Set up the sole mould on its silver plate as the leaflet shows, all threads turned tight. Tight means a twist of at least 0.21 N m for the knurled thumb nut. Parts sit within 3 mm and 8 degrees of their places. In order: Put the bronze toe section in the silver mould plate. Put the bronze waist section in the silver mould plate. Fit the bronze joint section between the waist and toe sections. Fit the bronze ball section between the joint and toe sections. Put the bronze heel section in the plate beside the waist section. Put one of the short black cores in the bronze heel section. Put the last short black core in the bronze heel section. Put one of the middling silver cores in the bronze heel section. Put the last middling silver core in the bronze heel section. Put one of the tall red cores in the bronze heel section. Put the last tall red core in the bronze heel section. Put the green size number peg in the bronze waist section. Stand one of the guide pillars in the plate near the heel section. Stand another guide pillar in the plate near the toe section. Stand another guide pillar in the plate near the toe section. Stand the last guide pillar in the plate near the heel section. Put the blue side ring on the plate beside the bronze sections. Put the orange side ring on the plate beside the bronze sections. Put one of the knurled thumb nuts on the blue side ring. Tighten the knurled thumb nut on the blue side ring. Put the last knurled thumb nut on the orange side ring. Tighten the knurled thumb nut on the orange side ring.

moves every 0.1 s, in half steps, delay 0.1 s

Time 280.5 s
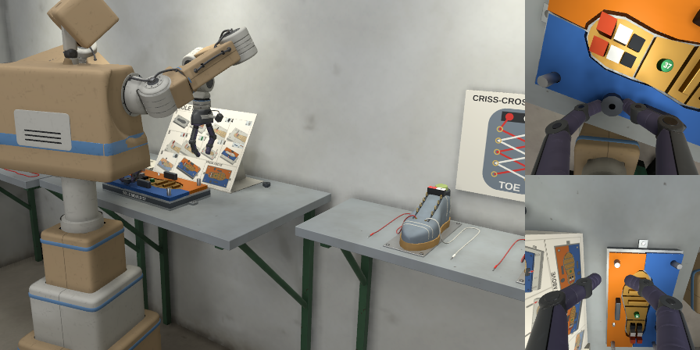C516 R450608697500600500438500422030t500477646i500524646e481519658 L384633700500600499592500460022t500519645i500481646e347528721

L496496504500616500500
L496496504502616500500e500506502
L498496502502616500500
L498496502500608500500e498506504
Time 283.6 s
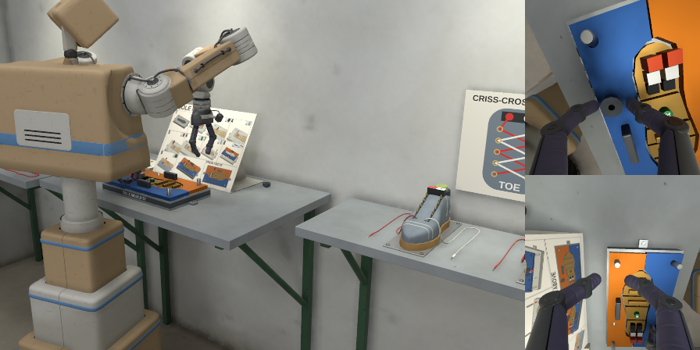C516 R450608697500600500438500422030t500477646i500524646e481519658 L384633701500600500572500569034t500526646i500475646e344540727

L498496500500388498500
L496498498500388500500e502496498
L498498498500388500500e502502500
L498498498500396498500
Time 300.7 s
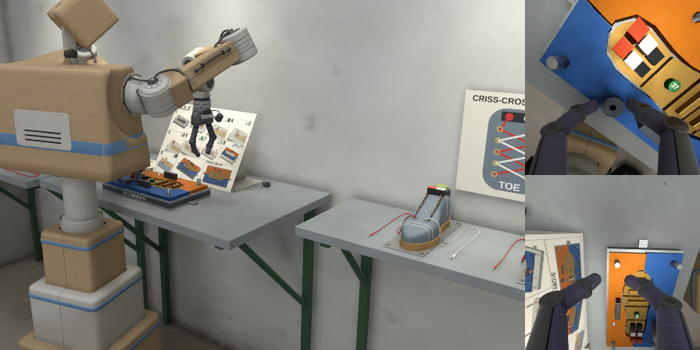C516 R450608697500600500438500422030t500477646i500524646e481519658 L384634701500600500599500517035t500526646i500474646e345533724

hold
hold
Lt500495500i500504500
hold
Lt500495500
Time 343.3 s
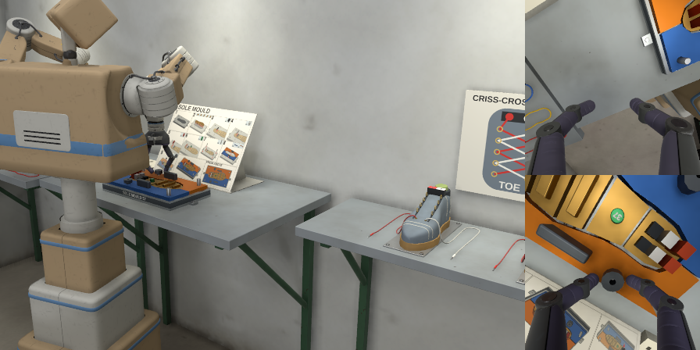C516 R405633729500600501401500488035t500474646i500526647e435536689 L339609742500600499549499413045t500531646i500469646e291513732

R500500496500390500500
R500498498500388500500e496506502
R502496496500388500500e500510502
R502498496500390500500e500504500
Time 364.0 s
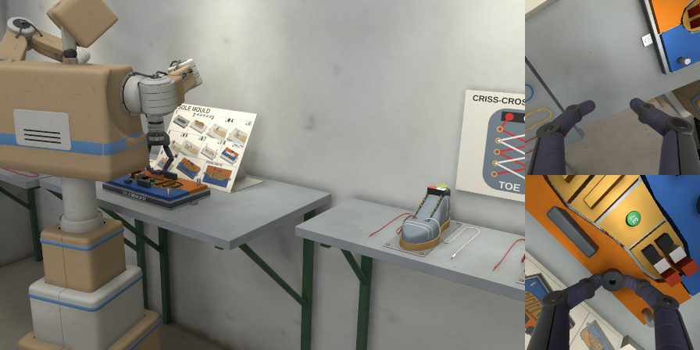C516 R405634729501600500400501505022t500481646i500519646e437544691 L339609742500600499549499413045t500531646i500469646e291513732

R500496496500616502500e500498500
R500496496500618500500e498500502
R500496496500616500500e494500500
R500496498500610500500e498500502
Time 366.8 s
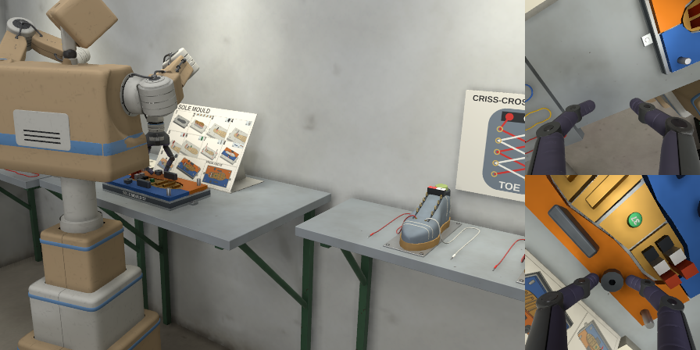C516 R405634729500600500404501473034t500474646i500525646e435536690 L339609742500600499549499413045t500531646i500469646e291513732

R500498496500398500500
R502498496500398500500e500500500
R502496496500404500500e502510502
R502496496500438500500
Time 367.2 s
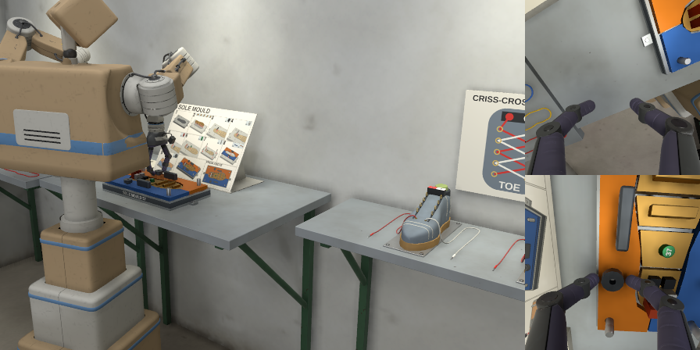C516 R405634729500600500455500411034t500474646i500525646e435537690 L339609742500600499549499413045t500531646i500469646e291513732

R502498498
hold
hold
Rt500505500i500496500
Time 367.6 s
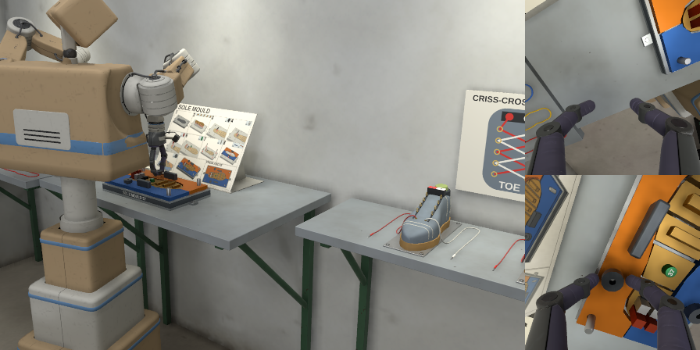C516 R405634729500600500473500404034t500474646i500525646e435537690 L339609742500600499549499413045t500531646i500469646e291513732

hold
Rt500505500i500496500
Rt500505500i500496500
Rt500501500i500496500
Rt500502499i500499500
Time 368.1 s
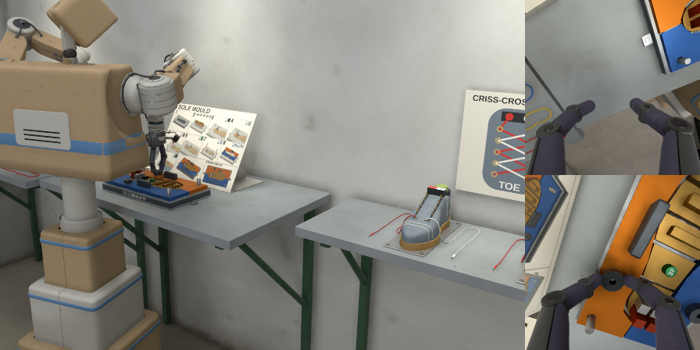C516 R405634729500600500472500404026t500479646i500521647e435537690 L339609742500600499549499413045t500531646i500469646e291513732

Rt500509497i500488496
Rt500518493i500477490
R500496496500506500500t500523490i500470485
R500496496500544500500
R500496496500586502500t500522490i500470486
R502496496500610502500
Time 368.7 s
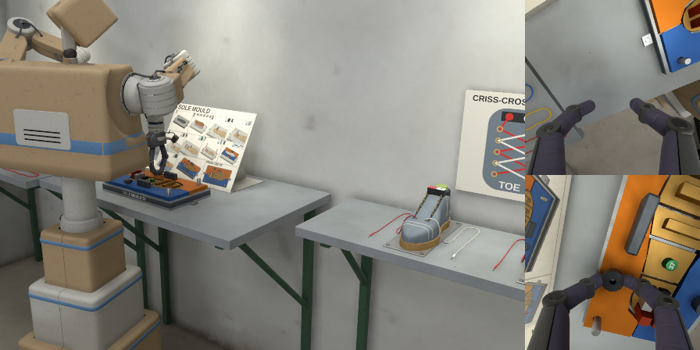C516 R405634729500600500445500416022t500481646i500519646e436539690 L339609742500600499549499413045t500531646i500469646e291513732

R500496496500614500500
R500496496500614500500
R500496496500614500500e500514502
R500496496500612500500e494502500
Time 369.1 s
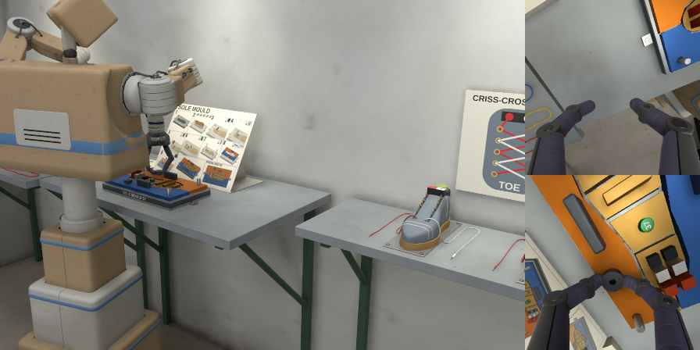C516 R405634729500600500401500483021t500481646i500519646e438544690 L339609742500600499549499413045t500531646i500469646e291513732

R500496496500614500500e494498500
R500496496500612500500e494500500
R500496498500614500500e496502502
R500496498500614500500e496504502
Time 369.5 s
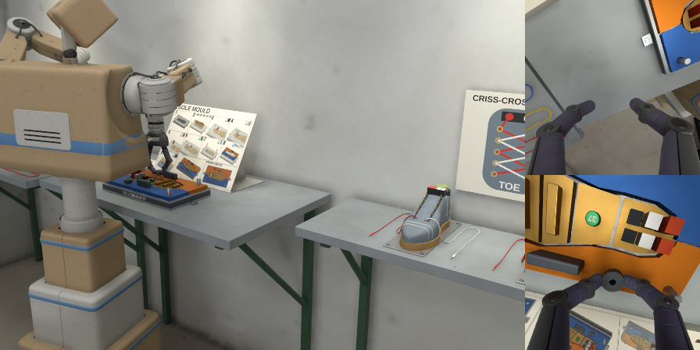C516 R405634729501600500419501559021t500481646i500519646e437544690 L339609742500600499549499413045t500531646i500469646e291513732

R500496498500616500500e496502502
R500496498500616500500e498504502
R502496498502608500500e500502500
R502496498502570500500
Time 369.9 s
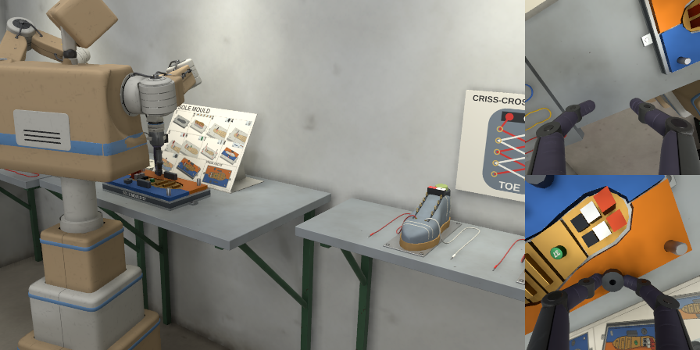C516 R404634728500600499478501598022t500481646i500519646e437544691 L339609742500600500549499413045t500531646i500469646e291513732

R510498499500530500500
R512498497500508500500
hold
hold
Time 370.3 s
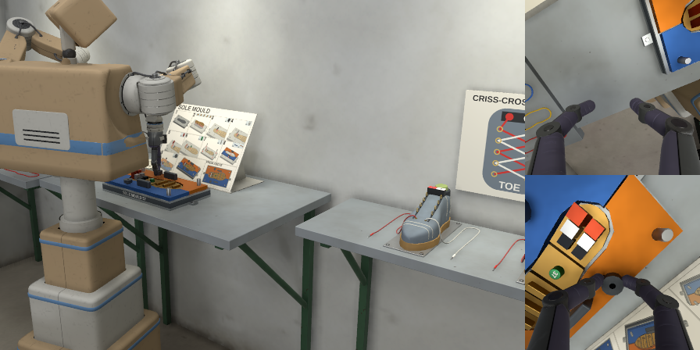C516 R404634729499600499498501600021t500482645i500519646e437545691 L339609742500600499549499413045t500531646i500469646e291513732

Rt500516494i500477491
Rt500506498i500492497
Rt500499500i500501500
Rt500497500i500503500
Rt500495500i500504500
Rt500483500i500516500
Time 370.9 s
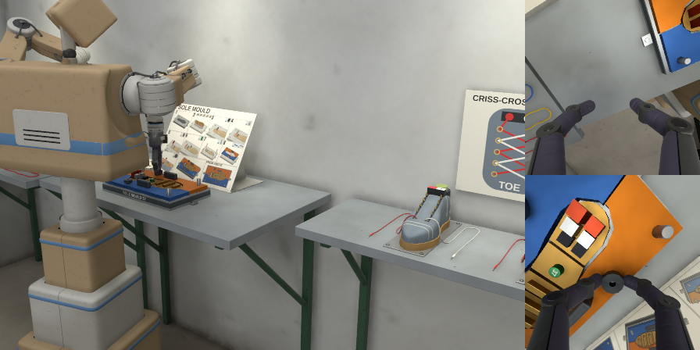C516 R405634729500600500499500600026t500479646i500522646e438544690 L339609742500600499549499413045t500531646i500469646e291513732

Rt500481500i500516500
Rt500487500i500512500
Rt500496500
hold
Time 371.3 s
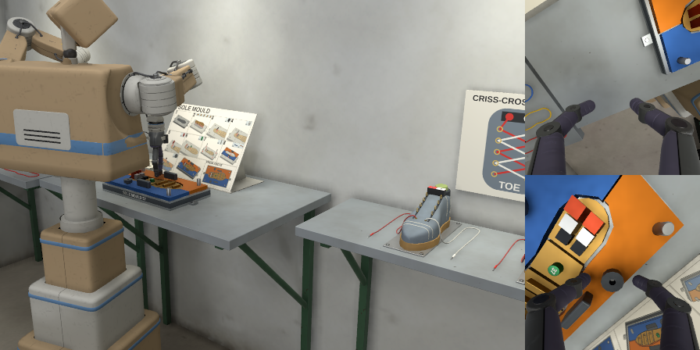C516 R405634729500600500499500600059t500461646i500537646e437544691 L339609742500600499549499413045t500531646i500469646e291513732

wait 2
R502494496
R502480496
R506462494
R521444481e527452488
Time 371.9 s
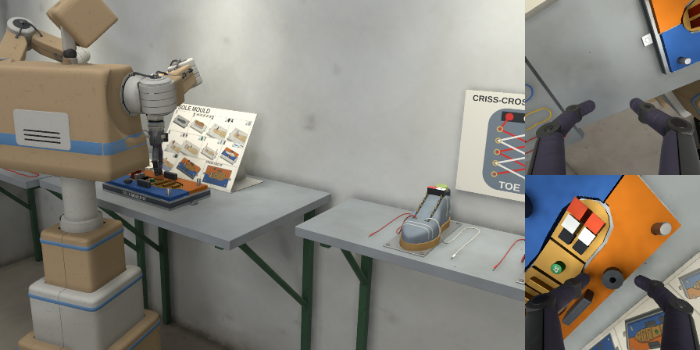C516 R405631729500600500499500600058t500462646i500537646e438544690 L339609742500600499549499413045t500531646i500469646e291513732

R536434464e549442481
R555436448e568436469
R566444437e576440461
R575454429e583454454
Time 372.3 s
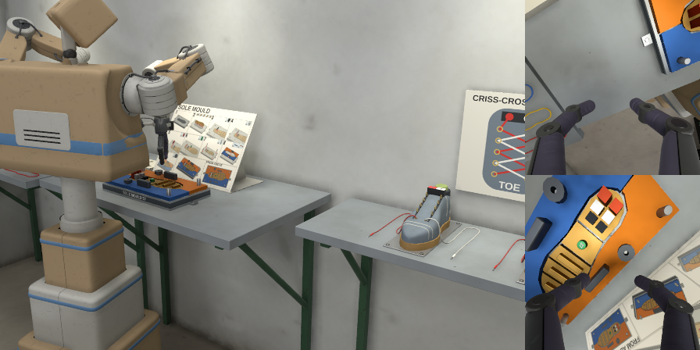C516 R414619721500600501499499600059t500462646i500537646e448532686 L339609742500600499549499413045t500531646i500469646e291513732

R573464429e583470450
R575470429e576468443
R575472429e570464435
R579474427e568472431
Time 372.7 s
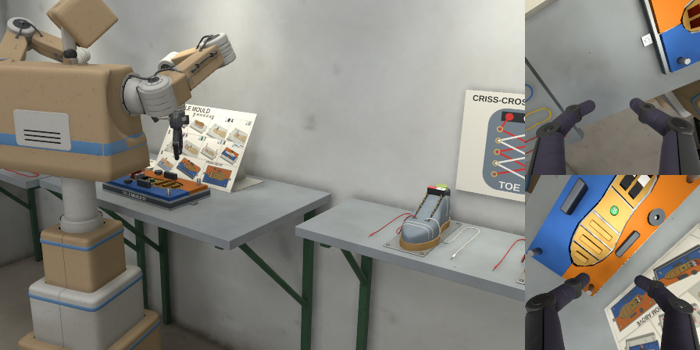C516 R431611706500600501499499600059t500462646i500537646e469522672 L339609742500600499549499413045t500531646i500469646e291513732

R577478427e569486427
R579482425e567494423
R577484427e561496418
R575486429e548488415
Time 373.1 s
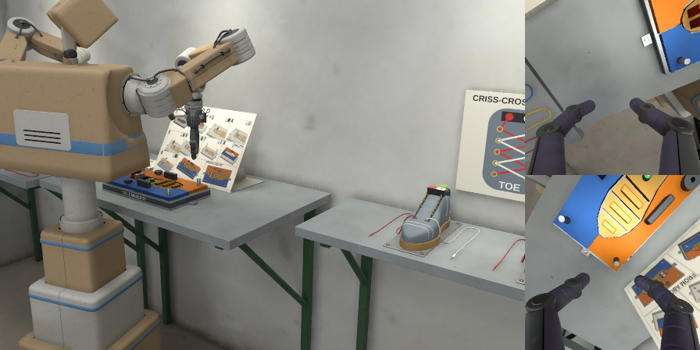C516 R446608693500600501499499600059t500462646i500537646e481519660 L339609742500600499549499413045t500531646i500469646e291513732

R570488433e539492417
R556490444
R538494461
R519496481
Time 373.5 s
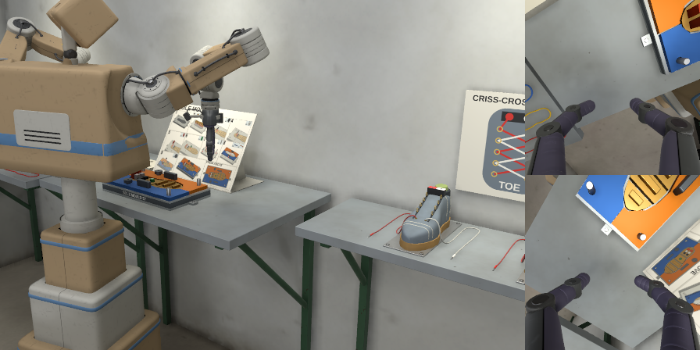C516 R460606680500600500499500600059t500462646i500537646e492519639 L339609741500600500549500413045t500531646i500469646e291513732

R506496494
hold
hold
hold
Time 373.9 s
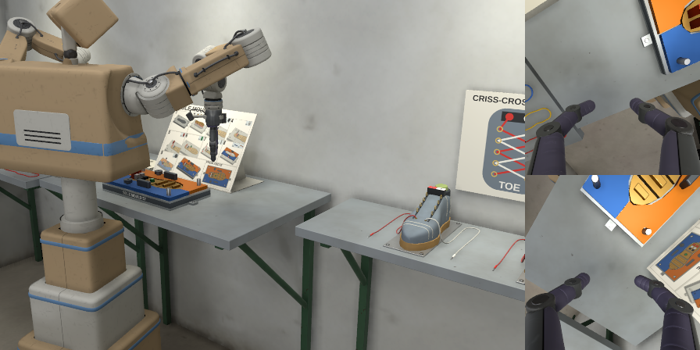C516 R461606679500600500499500600059t500462646i500537646e492519639 L339609742500600500549500413045t500531646i500469646e291513732

hold
hold
R496498498
hold
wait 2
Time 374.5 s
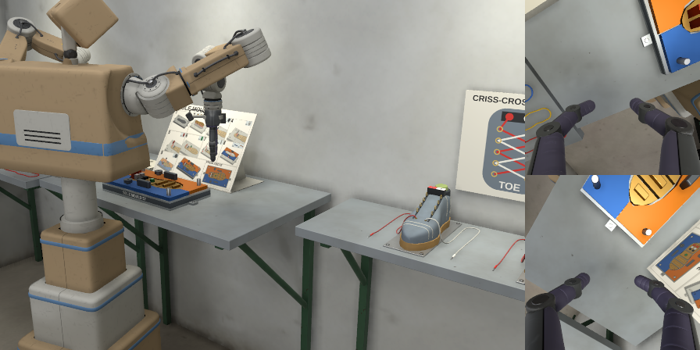C516 R461606679500600500499500600059t500462646i500537646e492519639 L339609742500600500549500413045t500531646i500469646e291513732

R498496498
hold
hold
hold
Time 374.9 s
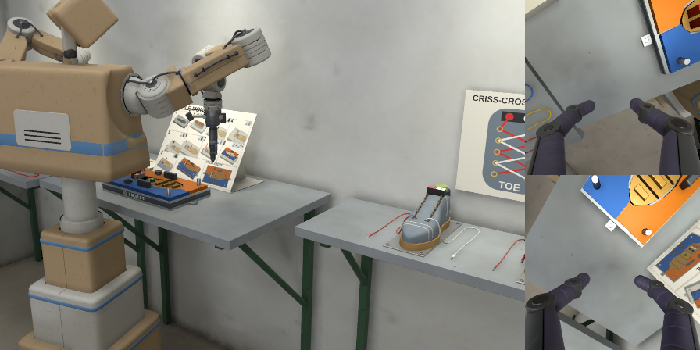C516 R461606679500600500499500600059t500462646i500537646e492519639 L339609742500600500549500413045t500531646i500469646e291513732

hold
hold
hold
hold
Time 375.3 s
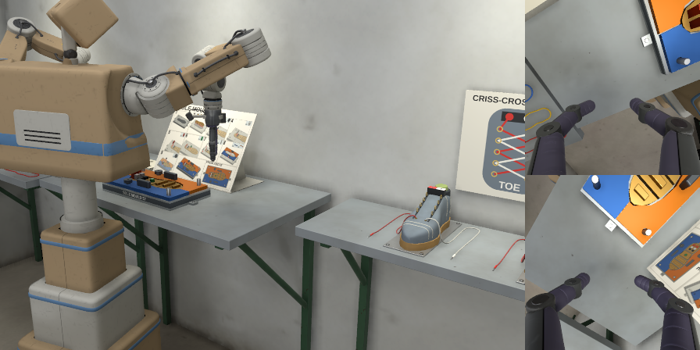C516 R461606679500600500499500600059t500462646i500537646e492519639 L339609742500600500549500413045t500531646i500469646e291513732

done
